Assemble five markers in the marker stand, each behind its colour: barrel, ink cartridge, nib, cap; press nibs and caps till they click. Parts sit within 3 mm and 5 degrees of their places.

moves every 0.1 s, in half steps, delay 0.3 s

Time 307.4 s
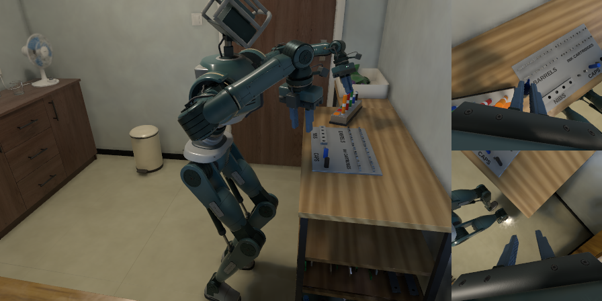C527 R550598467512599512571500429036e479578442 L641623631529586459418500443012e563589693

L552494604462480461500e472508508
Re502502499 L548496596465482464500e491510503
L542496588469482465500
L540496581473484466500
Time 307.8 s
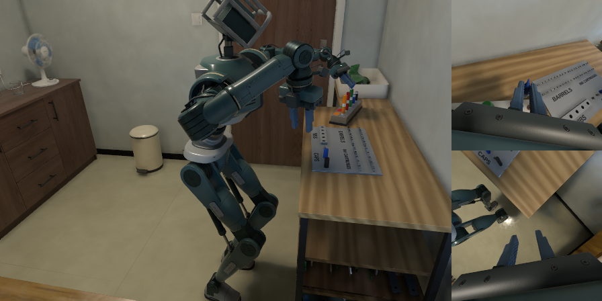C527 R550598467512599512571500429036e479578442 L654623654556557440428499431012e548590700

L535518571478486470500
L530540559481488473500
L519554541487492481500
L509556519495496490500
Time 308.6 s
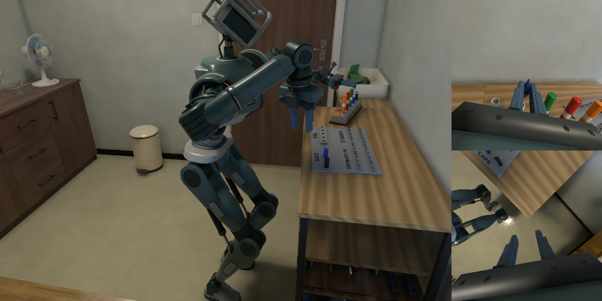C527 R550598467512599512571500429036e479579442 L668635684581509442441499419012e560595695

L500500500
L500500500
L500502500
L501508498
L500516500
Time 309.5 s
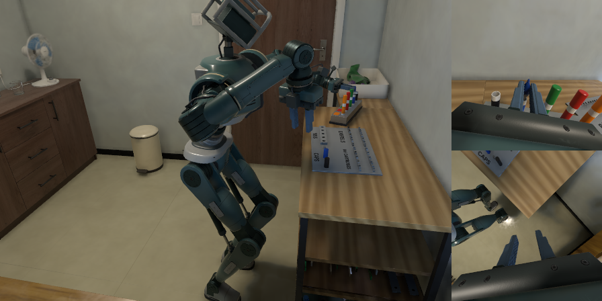C527 R550598467512599512571500429036e479579442 L668639684581509442441499419012e562596694

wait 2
L500502500
L500504500
L500504500
hold
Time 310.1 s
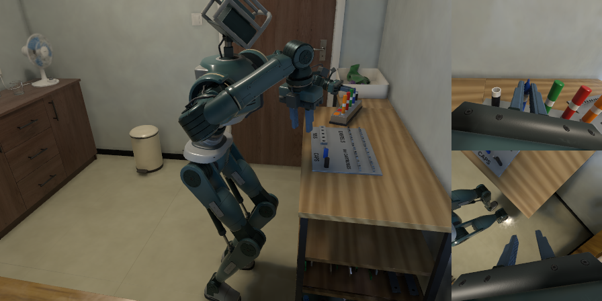C527 R550598467512599512571500429036e479579442 L668640684581509442442499419012e562596693

hold
hold
L500502500500500500513
hold
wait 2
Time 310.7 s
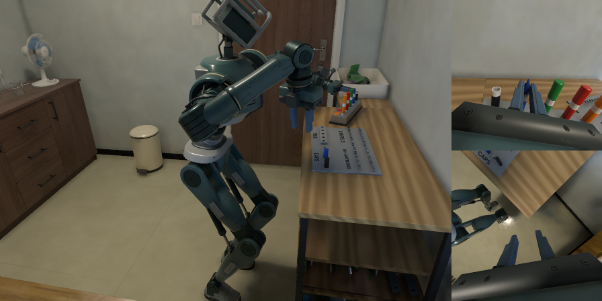C527 R550598467512599512571500429036e479579442 L668640684581509442442499419012e563597693

L497498503
L476492516
L458488529501498502503
L466484523511492518500
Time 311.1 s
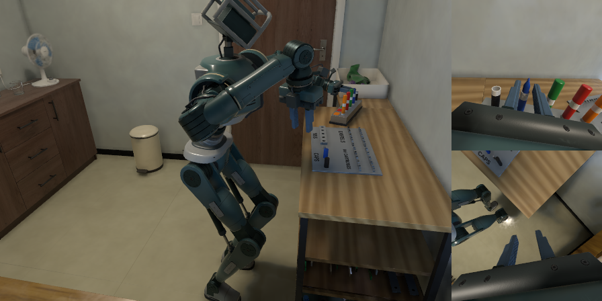C527 R550598467512599512571500429036e479579442 L668641684581509442441499419025e563597693

L484484510519488533500
L500482500521486534500
L509486497522486532500
Re500502500 L512488495520486531500e495482503
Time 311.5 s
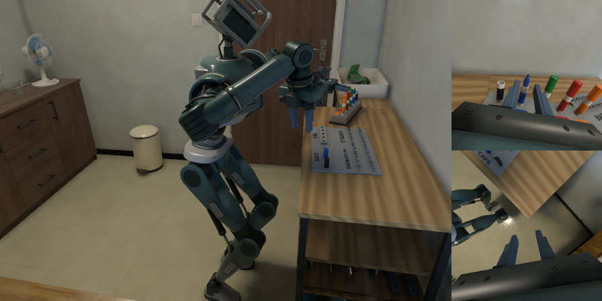C527 R550598467512599512571499429036e479579442 L662639688581516444444498417028e554594698

Re500504500 L512488495517488532500e507480498
L511490493515488532500
L511488491515486534500
L511484493515484538500
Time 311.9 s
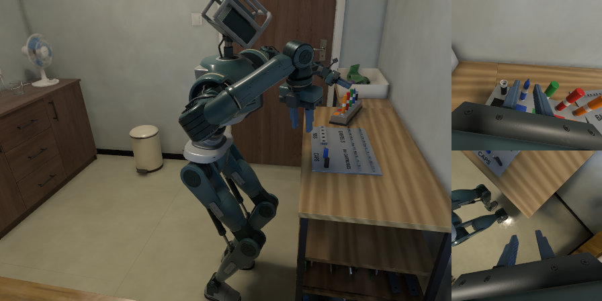C527 R550598467512599512571500429036e479579442 L663635687579546459454499411028e548589700

L509486497516482543500
L511484497518480545500
L510484495517478547500
L506500494511482539500e567520458
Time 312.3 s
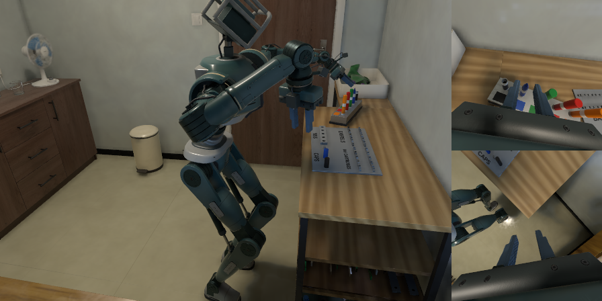C527 R550598467512599512571500429036e479579442 L665632685569566470462498408028e552589699

Re496494501 L504520495506488527500e547518469
L500524500504494514500
L500510500503498505500
L500500500
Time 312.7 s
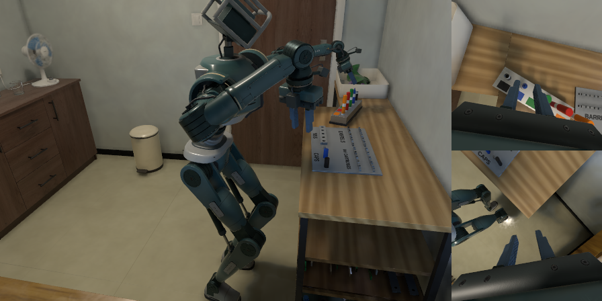C527 R550598467512599512571500429036e479578442 L667630684545588487476498403028e568595689

hold
L500502500
L500518500
L502538501
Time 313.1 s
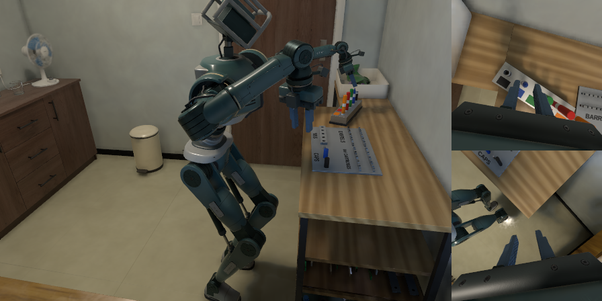C527 R550598467512599512571499429036e479578442 L667632684542590490478499402028e569595689

L502546501
L500544500
L498528501
hold
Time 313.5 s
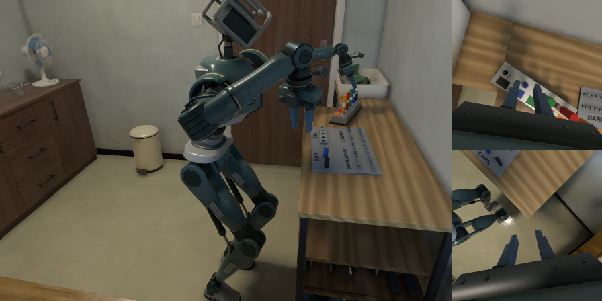C527 R550598467512599512571500429036e479578442 L667638684542590490478499402028e569596689

L500500500
L501500498500500500472
hold
hold
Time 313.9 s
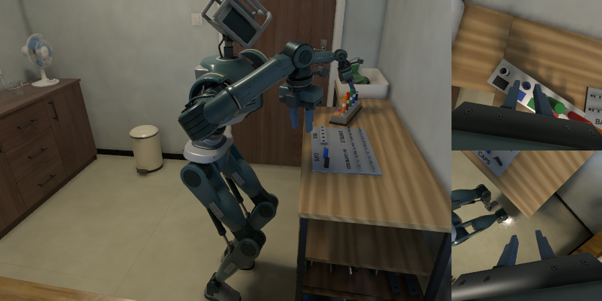C527 R550598467512599512571500429036e479578442 L667643684542590490478499402028e569597689

hold
hold
hold
hold
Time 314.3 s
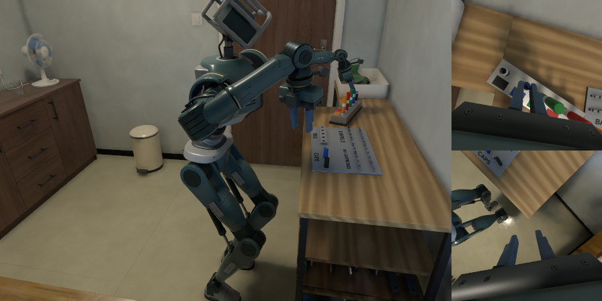C527 R550598467512599512571500429036e479578442 L667643684542590490478499402013e569597689

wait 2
L502508501
L504516499
L504524499
L504532499
L502532499
hold
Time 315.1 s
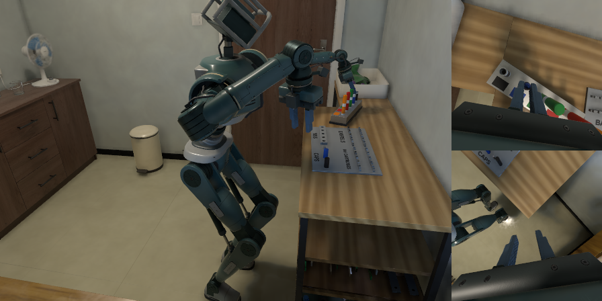C527 R550598467512599512571499429036e479578442 L668643684543590489478499402012e569597689

L500520500
L498508501
L498496501
L496486501
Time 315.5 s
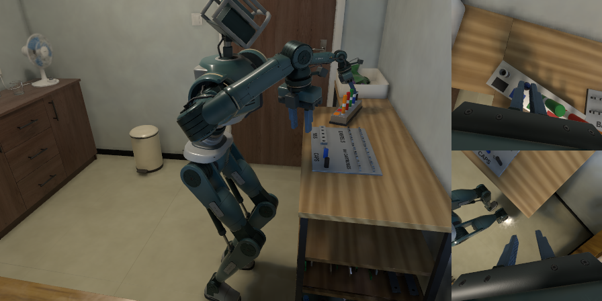C527 R549598466513599512571499429036e479578442 L668643684544589489479499402012e569598689

L496484499
hold
hold
hold
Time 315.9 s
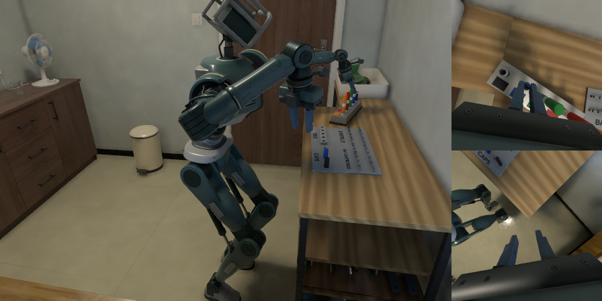C527 R550598467512599512571500429036e479578442 L668642684542590489478499402012e569597689

L500508500
L500516500500500500513
L500514500
hold
hold
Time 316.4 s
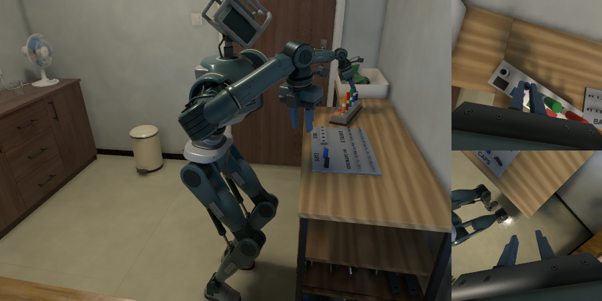C527 R550598467512599512571500429036e479578442 L667641684542590490478499402012e569597689

L501496498
L500470500
L497440495
L488424478
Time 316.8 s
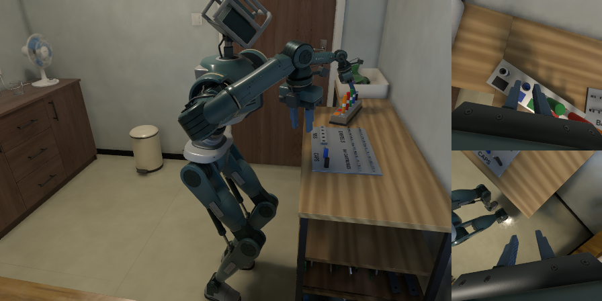C527 R550598467512599512571500429036e479578442 L667643684543590490478499402025e569597689

L477426453
L460448425
L448472404501500502507
L443496393501500504500
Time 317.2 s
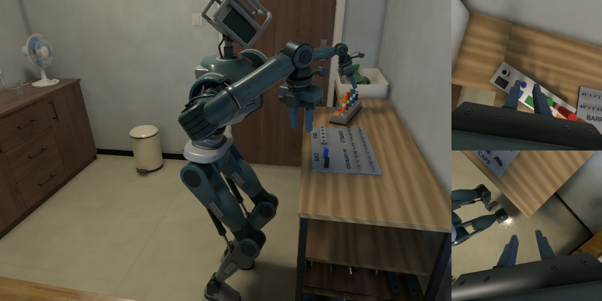C527 R550598467512599512571500429036e479578442 L666632682543590490478499402025e568595689

L442512390500500506500
L439520391500500508500
L441518392500500506500
L442518390500500506500
